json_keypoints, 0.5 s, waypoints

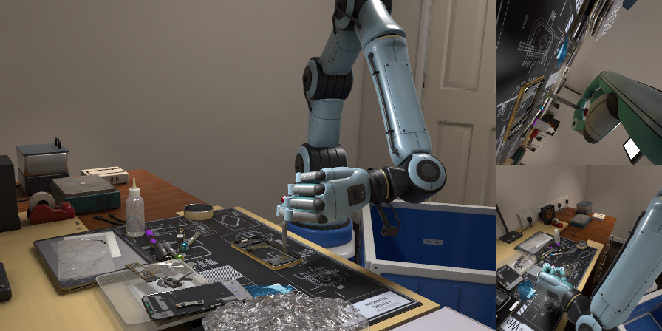R 295 499 112, 96 -24 -15, 24 97 0, 0, tips 22 45 127, 22 64 130, 8 53 75, -12 51 67, -26 49 61. Camera 180 1314 361, 21 -96 -21, -98 -21 2
{"arm": {"points": [180.4, 527.9, 130.1, 293.0, 489.5, 111.7, 297.8, 508.9, 111.6], "thumb": [21.6, 45.3, 127.1], "index": [22.2, 64.2, 129.5], "middle": [7.8, 53.2, 74.7], "ring": [-11.7, 51.4, 66.6], "little": [-25.9, 49.4, 60.6]}}

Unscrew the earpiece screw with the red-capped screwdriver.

{"arm": {"points": [180.6, 530.2, 129.0, 293.2, 491.8, 110.5, 298.0, 511.2, 110.5], "thumb": [23.2, 58.4, 120.1], "index": [25.2, 50.1, 120.4], "middle": [7.8, 52.7, 75.1], "ring": [-11.8, 51.7, 66.2], "little": [-25.0, 48.5, 61.0]}}
